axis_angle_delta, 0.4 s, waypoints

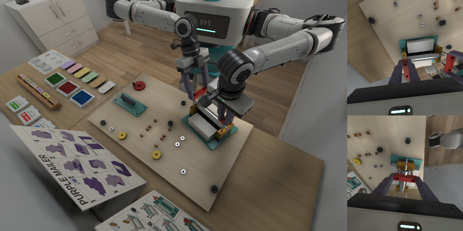R 402 74 182, 16 30 -94, -89 46 -1, 79. L 511 209 193, -15 7 -99, -44 -90 0, 19. Base. Camera 877 203 681, -52 -29 -81, -42 91 -5

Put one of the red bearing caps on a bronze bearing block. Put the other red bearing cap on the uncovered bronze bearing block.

right position: 0.0 0.0 0.0; gripper: 6.9
left position: 0.0 0.3 -1.2; rotation: 0.20 -0.04 -0.98 1.0; gripper: 0.0
base: 0.0 0.0 0.0
